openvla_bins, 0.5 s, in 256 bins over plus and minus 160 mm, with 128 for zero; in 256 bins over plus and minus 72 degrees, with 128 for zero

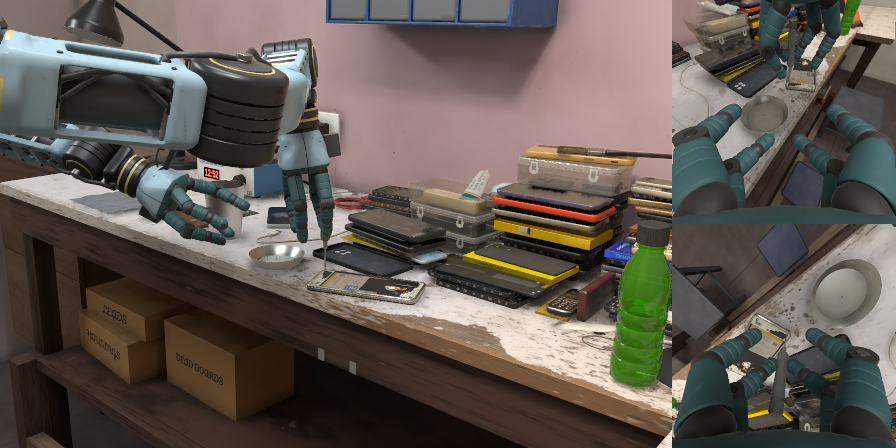R -34 2 1025, 12 97 22, -20 -19 96, 44, tips 19 -30 131, 19 30 131, -19 10 129, -19 -14 131. L -161 -1 1065, 89 46 -3, -17 27 -95, 87, tips 19 52 131, 19 -51 131, -19 -18 131, -19 18 131. Camera 1070, 1 -96 -27

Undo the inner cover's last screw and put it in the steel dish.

129 131 126 128 113 125 100 128 128 128 128 128 128 128 128 128 128 128 128 128 128 128 128 128 128 197 128 128 128 128 128 128 128 128 128 128 128 128
